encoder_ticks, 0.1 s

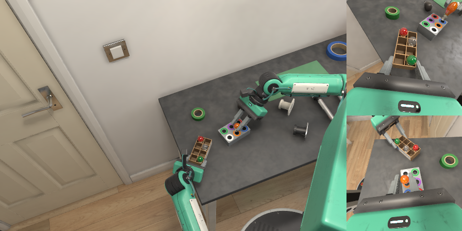R joints -19 47 1 127 -112 62 -36, 416 -278 101, 36 57 -74, 84 -54 0, 25. L joints 25 11 -47 88 -118 61 -49, 521 -104 24, 3 -77 -64, -100 -5 0, 59. Torso joints 725. Camera 261 370 1141, 33 -47 -82, -90 -43 -11
1833,2580,2059,3491,775,2757,1634,25,2328,2177,1515,3048,700,2738,1486,59,725

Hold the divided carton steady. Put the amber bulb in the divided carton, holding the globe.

1955,2589,1984,3487,806,2818,1640,23,2328,2177,1515,3047,701,2738,1485,56,725
